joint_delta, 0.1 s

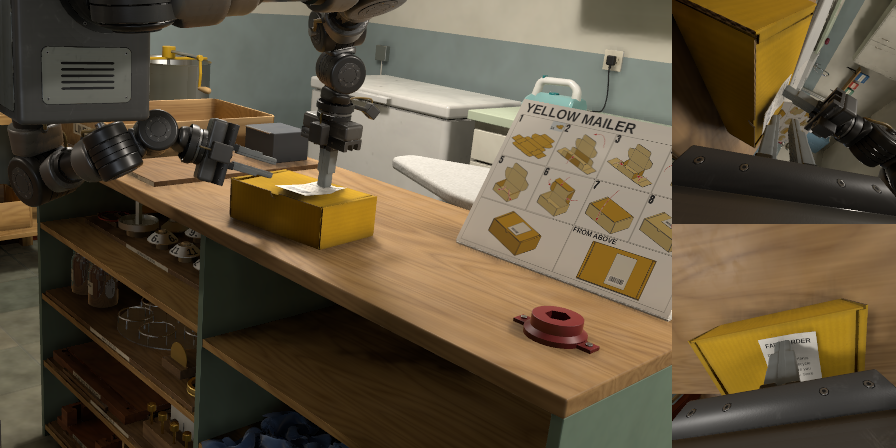R joints 96 0 -116 77 -60 14 -22, 557 -14 90, -1 10 -100, 19 -98 -9, 0. L joints 8 10 -72 127 65 -41 -101, 442 9 118, 90 -34 -27, 32 8 95, 14. Torso joints 804. Base. Camera -338 -1216 454, 59 76 -29, 80 -59 8

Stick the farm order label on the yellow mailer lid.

R510511511534493495518500 L466507561571542471422511 B500500500
